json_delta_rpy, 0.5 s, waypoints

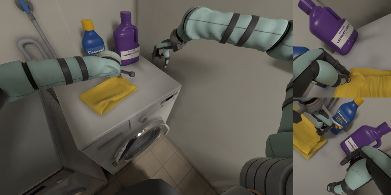R 574 -252 1020, 0 0 -100, 90 44 0, 32, tips 13 9 105, 13 70 106, 5 37 62. L 660 -79 923, 23 -5 -97, -95 22 -24, 0, tips 11 -32 105, 16 -43 106, 5 -38 53. Base. Head -20 38. Camera 185 -32 1289, 59 -27 -76, -34 -94 7

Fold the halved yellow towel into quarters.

{"right": {"position": {"x": -0.8, "y": -0.2, "z": 0.3}, "thumb": {"thumb_x": 0.1, "thumb_y": -0.3, "thumb_z": 0.0}, "index": {"index_x": 0.0, "index_y": 0.2, "index_z": 0.0}, "middle": {"middle_x": 0.0, "middle_y": -0.1, "middle_z": -0.1}}, "left": {"position": {"x": 38.9, "y": -6.8, "z": -31.7}, "rotation": {"roll": -0.9, "pitch": -3.1, "yaw": -1.8}, "thumb": {"thumb_x": 2.5, "thumb_y": -13.0, "thumb_z": -4.9}, "index": {"index_x": 0.0, "index_y": 13.3, "index_z": -5.7}, "middle": {"middle_x": 0.0, "middle_y": 0.0, "middle_z": -0.1}}, "base": {"forward": 0.0, "left": -0.1, "turn_left": 0.0}}
